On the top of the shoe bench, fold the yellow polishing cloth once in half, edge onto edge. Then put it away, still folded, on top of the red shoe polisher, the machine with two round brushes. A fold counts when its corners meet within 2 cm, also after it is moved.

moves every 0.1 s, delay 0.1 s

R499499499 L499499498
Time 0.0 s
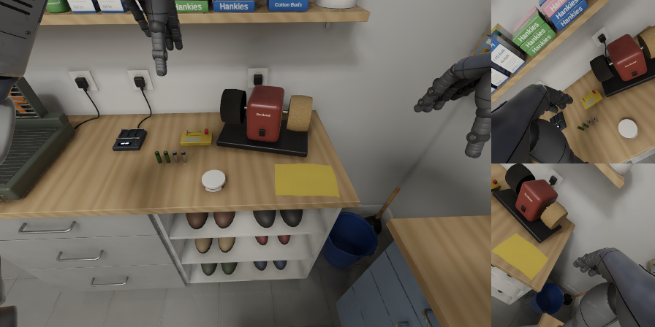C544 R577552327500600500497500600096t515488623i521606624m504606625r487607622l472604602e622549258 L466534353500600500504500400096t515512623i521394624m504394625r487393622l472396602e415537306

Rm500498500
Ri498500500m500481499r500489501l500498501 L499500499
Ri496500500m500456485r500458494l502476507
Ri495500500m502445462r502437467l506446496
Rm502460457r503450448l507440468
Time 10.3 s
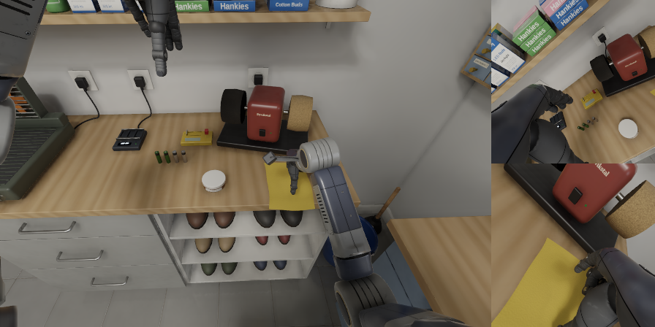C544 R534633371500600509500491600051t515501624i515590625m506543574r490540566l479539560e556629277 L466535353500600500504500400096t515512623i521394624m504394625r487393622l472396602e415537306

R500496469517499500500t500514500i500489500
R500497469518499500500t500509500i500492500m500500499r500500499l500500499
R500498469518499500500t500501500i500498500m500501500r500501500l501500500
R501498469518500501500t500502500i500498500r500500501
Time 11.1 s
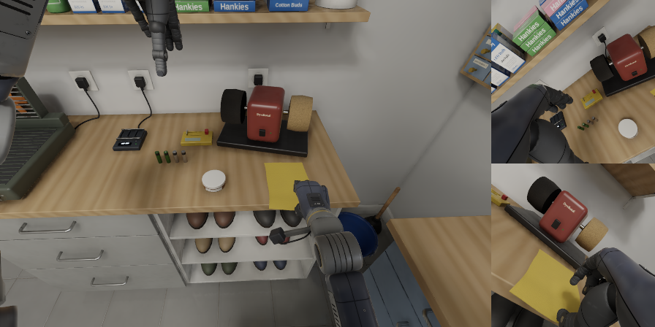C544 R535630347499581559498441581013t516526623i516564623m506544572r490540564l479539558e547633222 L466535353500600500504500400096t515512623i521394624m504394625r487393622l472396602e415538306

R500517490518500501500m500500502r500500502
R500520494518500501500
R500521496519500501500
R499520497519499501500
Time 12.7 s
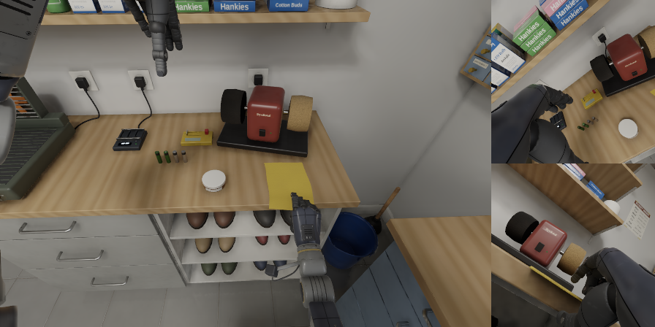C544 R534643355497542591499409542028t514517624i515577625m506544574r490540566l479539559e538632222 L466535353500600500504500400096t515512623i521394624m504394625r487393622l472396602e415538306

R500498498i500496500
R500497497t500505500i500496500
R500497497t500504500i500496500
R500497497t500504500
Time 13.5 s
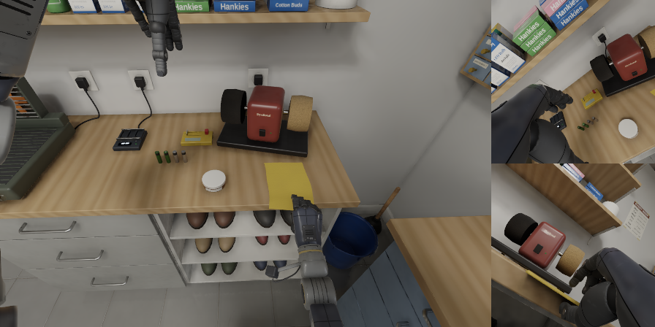C544 R534642353497542591499409542011t516530625i515568625m506544574r490540566l479539559e538631220 L466535353500600500504500400096t515512623i521394624m504394625r487393622l472396602e415538306

R501497497t500504500i500496500
R500497497t500504500i500496500
R501497498t499504500i500496500
R501498498t499504500i500496500
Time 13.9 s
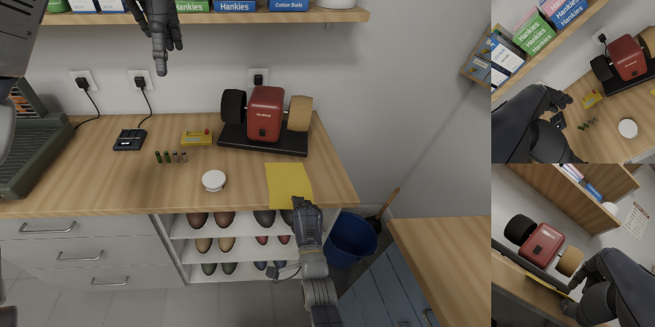C544 R534641352497542591499409542004t516534625i516563625m506544574r490540566l479539559e538631219 L466535353500600500504500400096t515512623i521394624m504394625r487393622l472396602e415538306

Rt499505500i500496500
Rt500505500i500496500
R500499499t500505500i500496500
Rt500506500i500496500
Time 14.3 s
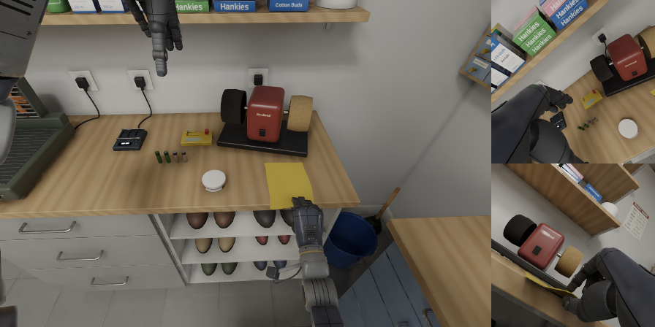C544 R534640352497542591499409542000t515539625i516559625m506544574r490540566l479539559e538631219 L466535353500600500504500400096t515512623i521394624m504394625r487393622l472396602e415538306

Rt500506500i500495500
Ri501494500
Rt500505499i501492499
R500497498499500500500i501491498
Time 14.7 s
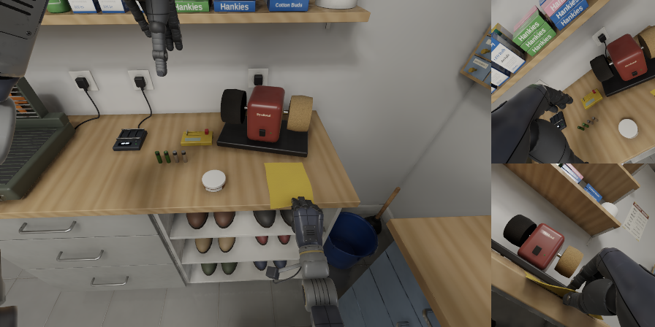C544 R534640352497542591499409542000t515541626i516557627m506544574r490540566l479539559e538631219 L466535353500600500504500400096t515512623i521394624m504394625r487393622l472396602e415538306

R500491496496500500500t501510497i501491497
R500483494492500499500t501515496i502487496m500500498r500500498l500500498
R501477492488499499500t502519494i503483494m500500497r500500497l501500497
R502474491486499500500i503483494m500500497r500500497
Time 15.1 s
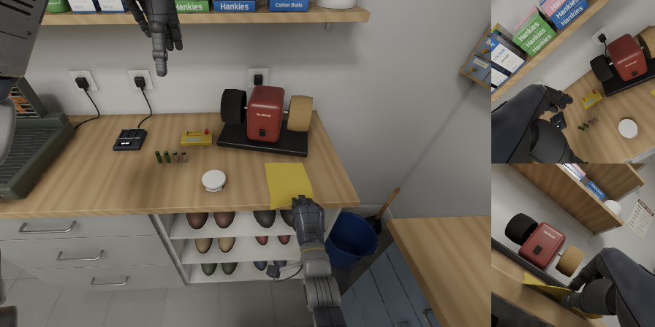C544 R534636350497551586498414551000t514541626i516556627m506544573r490540565l478539558e540630215 L466535353500600500504500400096t515512623i521394624m504394625r487393622l472396602e415538306

R501474491486500500500m500500497r500500497l501501497
R501476493487501499500m500500497r500500497
R501482495489501499500m500500497r500500497l500500498
R500489495492500500500m500500497r500500497l500500498
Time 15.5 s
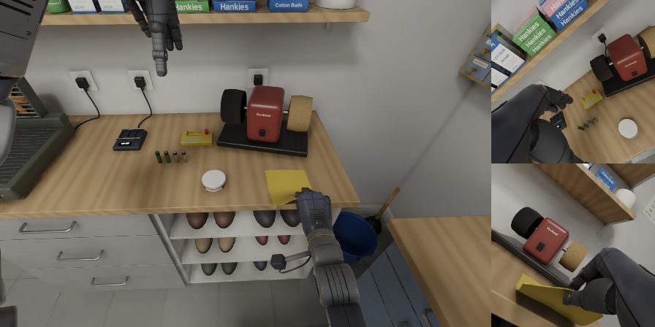C544 R534626347497565576498424565000t515542626i516557627m506544570r490540561l479540555e546631216 L466535354500600500504500400096t515512623i521394624m504394625r487393622l472396602e415538306

R500495497m500500497l500500498
Rm500500497r500501497l500501498
Rm500500497
Rm500500497l500501499
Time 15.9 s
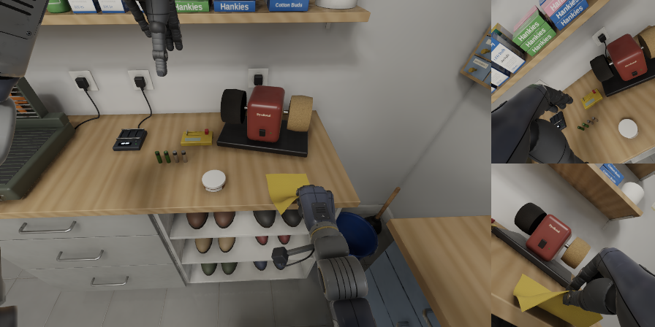C544 R534624346497571571498429571000t515542626i516557627m506544565r490540558l479541552e547632218 L466535354500600500504500400096t515512623i521394624m504394625r487393622l472396602e415538306

R500499499m500501498r499501499l500501499
hold
Rr500501499
Rr500502499
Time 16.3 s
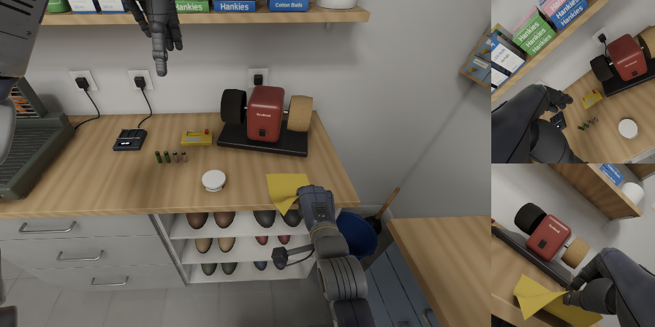C544 R534623346498571571498429571000t515542626i516557627m506545563r490543556l478542551e547632218 L466535353500600500504500400096t515512623i521394624m504394625r487393622l472396602e415538306

hold
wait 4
R500498506496500500500
R499495513491500500500
R498493520486500499500
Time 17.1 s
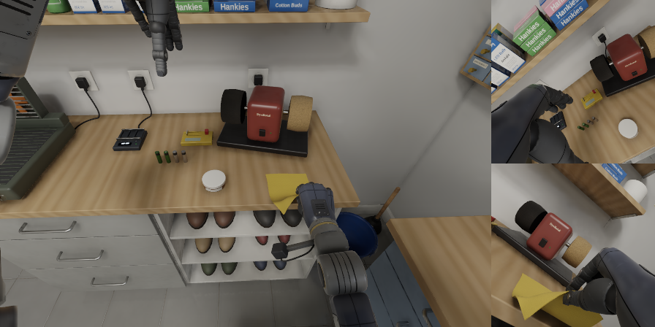C544 R534623349497575566498434575000t515542626i516557627m506545563r490543556l478542551e548634226 L466535354500600500504500400096t515512623i521394624m504394625r487393622l472396602e415538307

R497492524483501499500
R497491525482501500500
R498491525481501500500
R498493525481501499500
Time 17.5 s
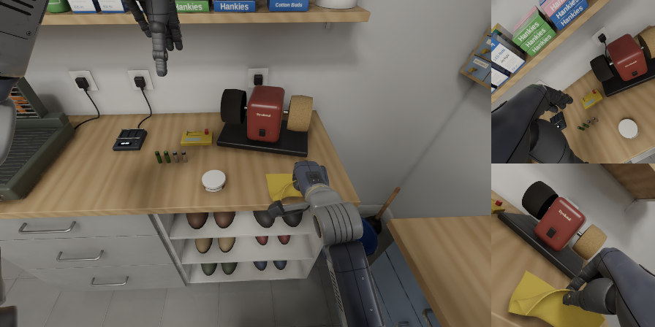C544 R533620359499590543499457590000t515542626i516557627m506545563r490543556l478542551e553636257 L466535353500600500504500400096t515512623i521394624m504394625r487393622l472396602e415538306

R499496524482501499500
R499501521482500499500
R500506519481500500500
R500509518481500500500
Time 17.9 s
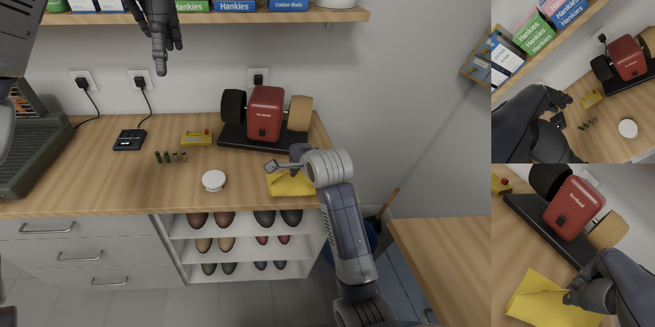C544 R532620368500598519499481598000t515542626i516557627m506545563r490543556l478542551e554630277 L466535353500600500504500400096t515512623i521394624m504394625r487393622l472396602e415538306

R500510518482500499500
R500511518482500499500
R500512518482500500500
R500514518483500500500
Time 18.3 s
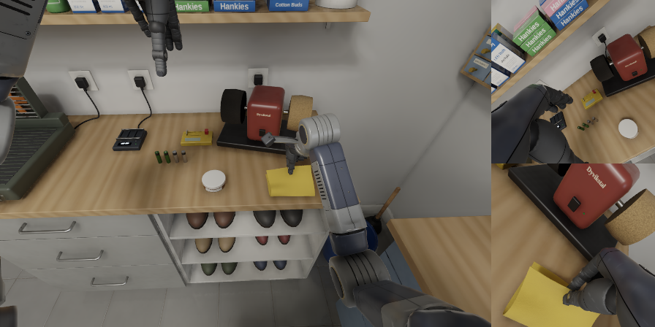C544 R532626376500599486499514599000t515542626i516557627m506545563r490543556l478542551e553616296 L466535353500600500504500400096t515512623i521394624m504394625r487393622l472396602e415538306

R500515517483500500500
R500516516483500500500
R500516515484500499500
R500513511487500499500
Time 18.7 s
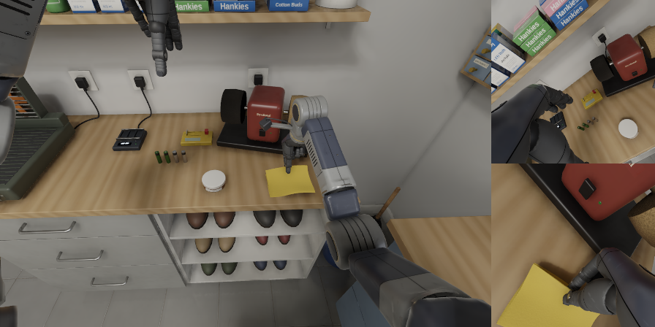C544 R532632382500593463498537593000t515542626i516557627m506545563r490543556l478542551e551606305 L466535353500600500504500400096t515512623i521394624m504394625r487393622l472396602e415537306

R500509507491501500500
hold
R501501499500500500500
hold
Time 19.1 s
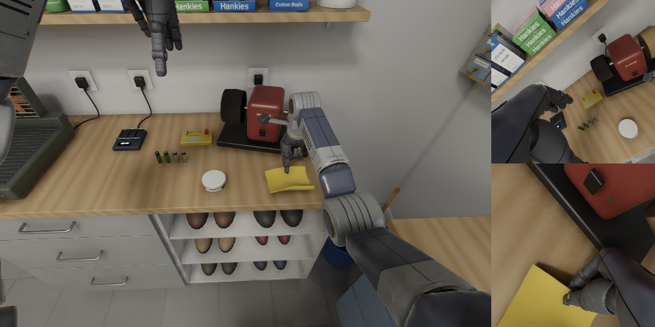C544 R532636384500588453499547588000t515542626i516557627m506545563r490543556l478542551e549596311 L466535353500600500504500400096t515512623i521394624m504394625r487393622l472396602e415537306

hold
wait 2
Rt501515495i502485495r500500501
Rt501502499i501496498m500500503r500498503l501498502
Rt501488499i500509499m500497507r500499505l500499504
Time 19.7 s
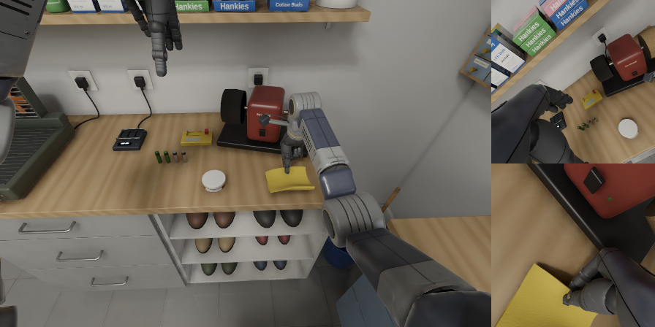C544 R532636385501588453499547588000t514542626i516557627m506545563r490543556l478542551e549597311 L466535353500600500504500400096t515512623i521394624m504394625r487393622l472396602e415537306

Rt501485499i499513499m500499506r500498505l500498505
Rt500482498i499514499m500499507r500499504
Rt499490499i499507499r500500502l500500502
Ri500501500r500500502l501500502
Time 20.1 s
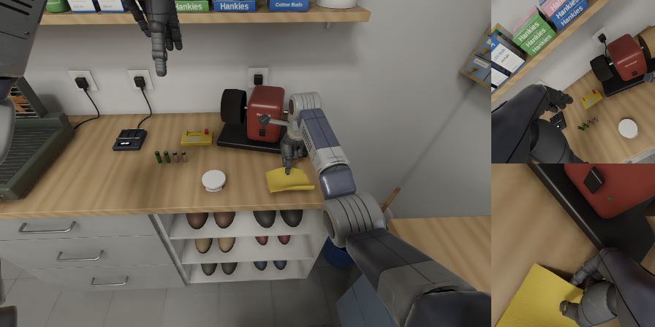C544 R532636385501588453499547588015t515526624i515569625m506543572r490541562l478539556e549597311 L466535353500600500504500400096t515512623i521394624m504394625r487393622l472396602e415537306

Rm500500502r500500502
R500494500502500500500r500500502l500500502
R500487502505500500500r500500502l500500502
R500485500509500500500
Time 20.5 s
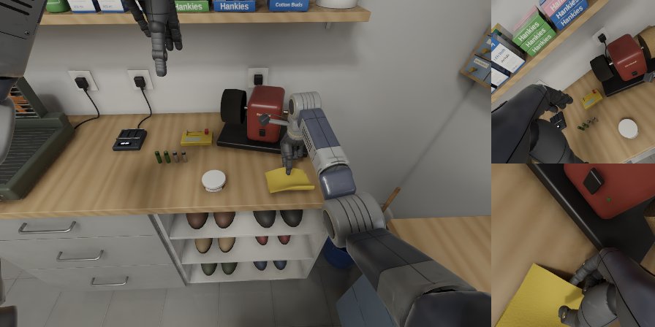C544 R532635385500589454499546589018t515524624i515569626m506543574r490541564l479539558e549597311 L466535353500600500504500400096t515512623i521394624m504394625r487393622l472396602e415537306

R500487496513500500500
R501494491515500500500
R501500487516500500500
R500503485516500501500
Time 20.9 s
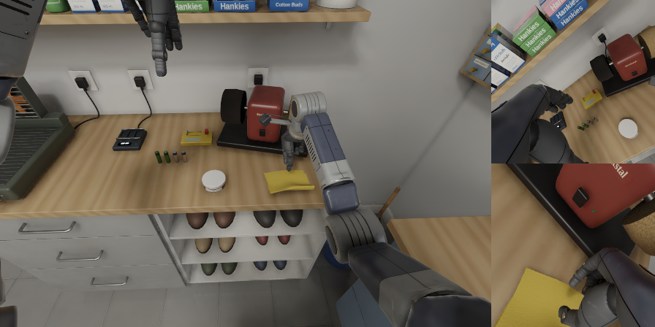C544 R532630384501597475499525597018t515524624i515569626m506543574r490541566l478539560e552610302 L466535353500600500504500400096t515512623i521394624m504394625r487393622l472396602e415537306

R500504486515500501500
R500504488513500500500
R500502490510500500500
R500501494506500500500
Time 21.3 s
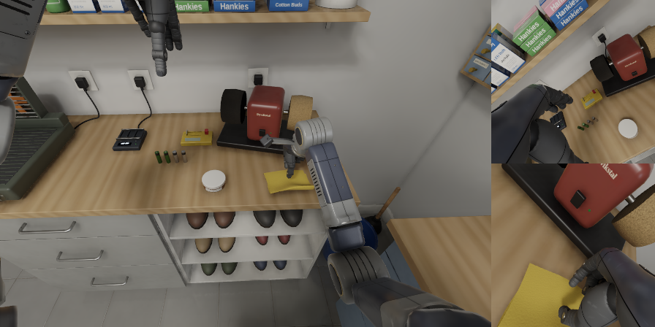C544 R532632379500600496499504600017t515524624i515569626m506543574r490541566l478539560e553621291 L466535353500600500504500400096t515512623i521394624m504394625r487393622l472396602e415538306

R500500497
hold
hold
hold
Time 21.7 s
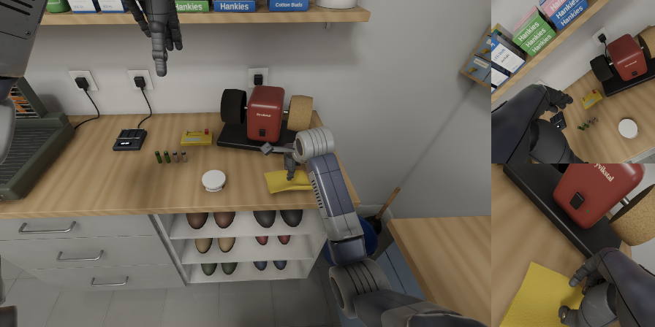C544 R532633379500600500499500600017t515524624i515569626m506543574r490541566l478539560e554622289 L466535353500600500504500400096t515512623i521394624m504394625r487393622l472396602e415538306

R508501501504499500500
R515502503509499500500
R518503503511499501500
R518504502510498501500
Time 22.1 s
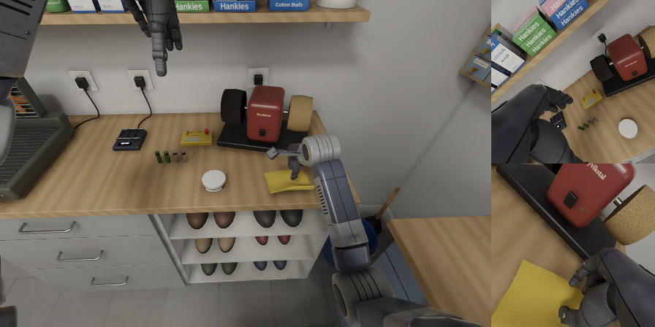C544 R536633380500600508498492600017t515524624i515569626m506543574r490541566l478539560e555624286 L466535353500600500504500400096t515512623i521394624m504394625r487393622l472396602e415538306

R513505497506499500500
R506505493
R503504491
R502504490
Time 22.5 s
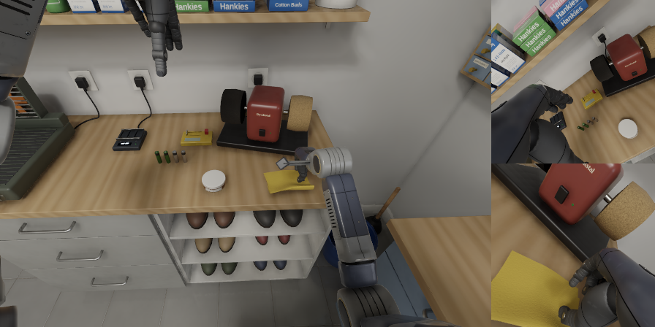C544 R541636379500599515497485599017t515524624i515569626m506543574r490541566l478539560e556629279 L466535353500600500504500400096t515512623i521394624m504394625r487393622l472396602e415538306

R502503491
R502502491
R502501491
R501502492
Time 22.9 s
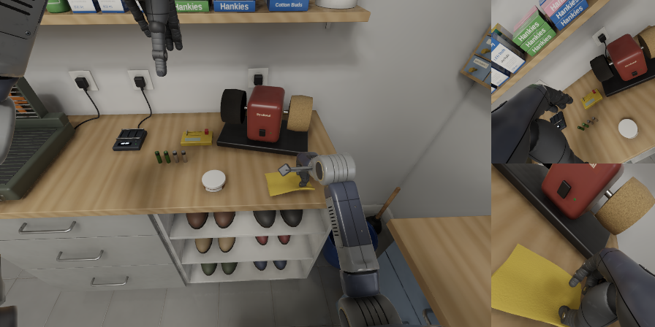C544 R542637375500599516497484599017t515524624i515569626m506543574r490541566l478539560e556630276 L466535353500600500504500400096t515512623i521394624m504394625r487393622l472396602e415538306

R501501495
hold
hold
hold
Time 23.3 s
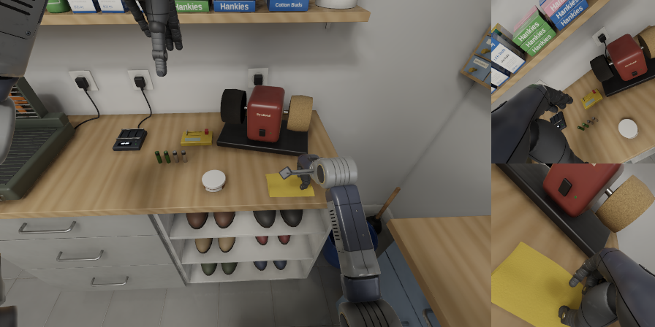C544 R543638374500599515497485599017t515524624i515569626m506543574r490541566l478539560e556631274 L466535353500600500504500400096t515512623i521394624m504394625r487393622l472396602e415538306

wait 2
R500501500498500500500
R500502500495500500500e505495511
R500502500492500500500
R501503501491500500500
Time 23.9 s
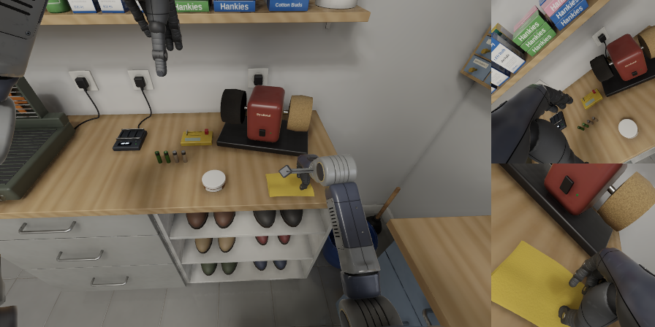C544 R543638374500599510497490599017t515524624i515569626m506543574r490541566l478539560e558629278 L466535353500600500504500400096t515512623i521394624m504394625r487393622l472396602e415537306

R499502501493499500500
R500502499495500499500
R500502491497500499500t501501501
R501502483
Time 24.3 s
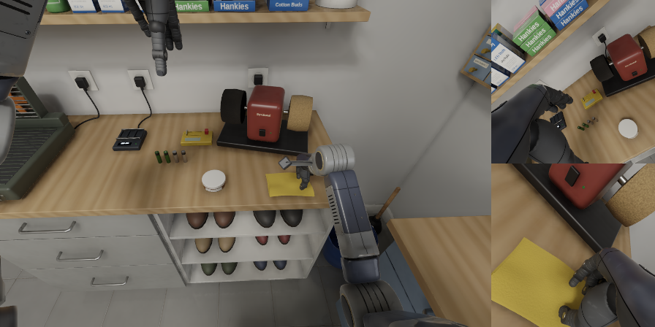C544 R542639374500600500497500600017t514524624i515570626m506543574r490541566l478539560e558627281 L466535353500600500504500400096t515512623i521394624m504394625r487393622l472396602e415537306

R501502480
R501502479t501499500
R501502480i499499500
R501501482t500497500
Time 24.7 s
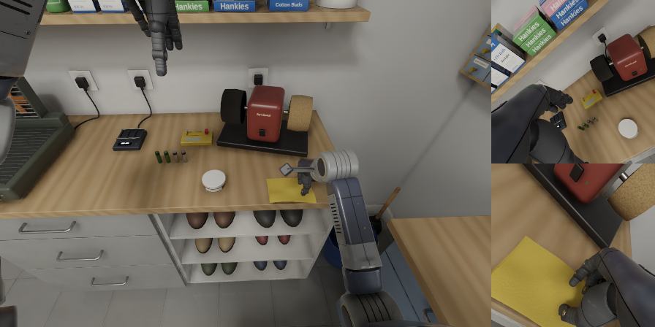C544 R543639366500600500496500600015t515526625i515570626m506543574r490541566l478539560e557630275 L466535353500600500504500400096t515512623i521394624m504394625r487393622l472396602e415537306

R500497488
R500492495i500498499
R500486499
R500484499t500501500
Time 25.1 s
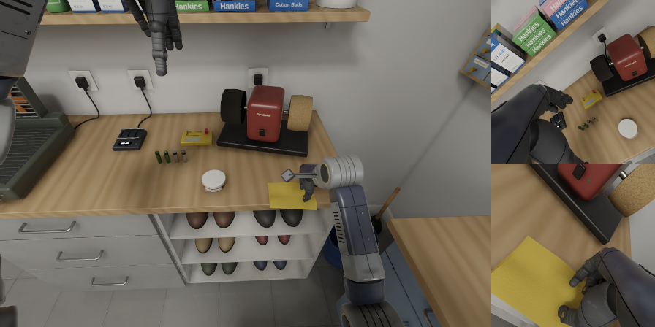C544 R543637362500600500496500600017t515524625i515569625m506543574r490541566l478539560e557631274 L466535353500600500504500400096t515512623i521394624m504394625r487393622l472396602e415537306

R500489499t500501500i500501501
hold
hold
hold
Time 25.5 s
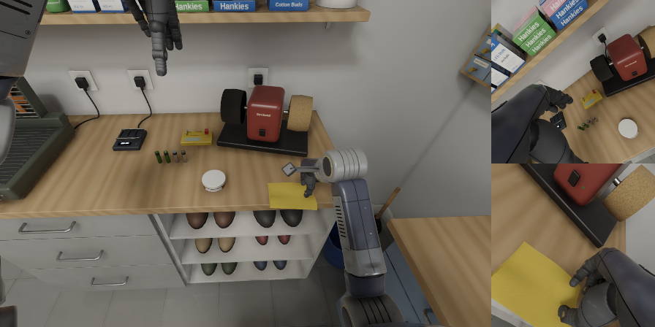C544 R543633362500600500496500600017t515525625i515570626m506543574r490541566l478539560e557629277 L466535353500600500504500400096t515512623i521394624m504394625r487393622l472396602e415537306

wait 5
Re504499501
Re510498502
Re514497502
Re515496502
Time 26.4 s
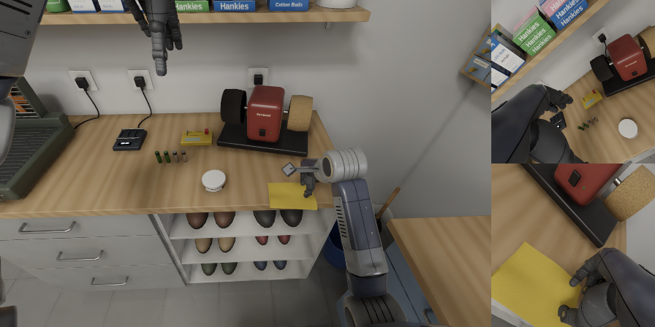C544 R543633362500600500496500600017t515525625i515570626m506543574r490541566l478539560e560629277 L466535353500600500504500400096t515512623i521394624m504394625r487393622l472396602e415537306

Re516495502
R499499497502500501500t500493500i500506500
R498498493506501501500t500492500
R495498488511501500500
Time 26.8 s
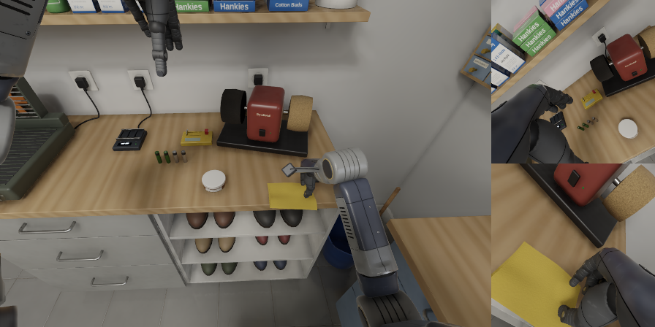C544 R543633362500600502497498600022t515521625i515573626m506543575r490541566l478539560e564629274 L466535353500600500504500400096t515512623i521394624m504394625r487393622l472396602e415538306

R493497483515501500500
R492496481517501500500
R492497481517501500500
R492497481518501500500
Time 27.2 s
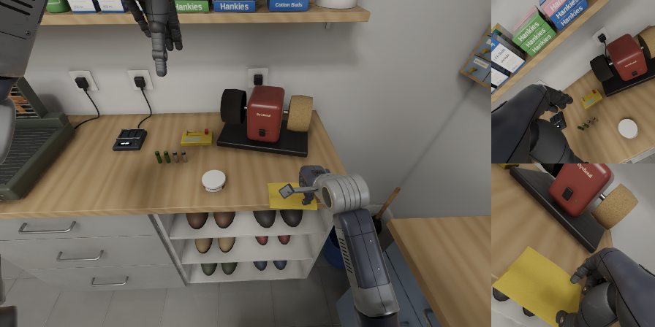C544 R540632357500598522498478598028t515517625i515576626m506543575r490541566l478539560e560635261 L466535353500600500504500400096t515512623i521394624m504394625r487393622l472396602e415538306

R492497481518501501500
R492497482518501501500
R492498482518501500500
R494501484518501500500e471486446
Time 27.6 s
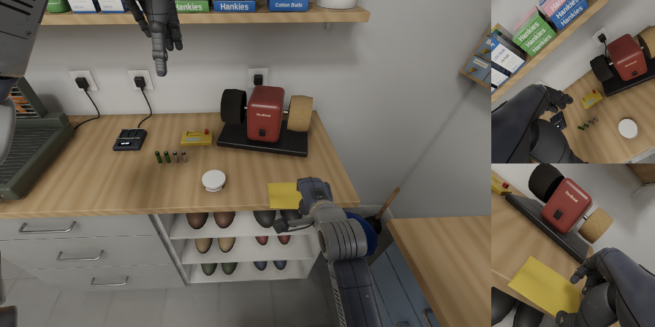C544 R536630350500588547500453588028t515517625i515576626m506543575r490541566l478539560e548636235 L466535353500600500504500400096t515512623i521394624m504394625r487393622l472396602e415538306

R496507487518501500500
R498514491518501500500
R498519494518500500500
R500521495519499500500
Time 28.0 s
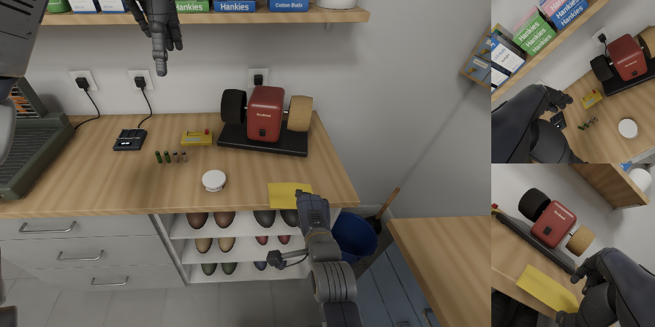C544 R534634345501570571501429570028t515517625i515576626m506543575r490541566l478539560e536628212 L466535354500600500504500400096t515512623i521394624m504394625r487393622l472396602e416538307

R501521496519500500500
R501518498517500501500e498501503
R500515503515500500500e503507511
R500510510511500500500
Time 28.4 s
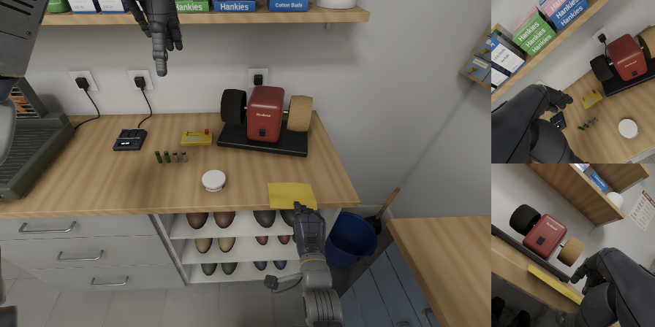C544 R534642344501551586501414551028t515517625i515576626m506543575r490541566l478539560e535627211 L466535354500600500504500400096t515512623i521394624m504394625r487393622l472396602e415538306

R500503516
R500499519
R500498519
R499498514
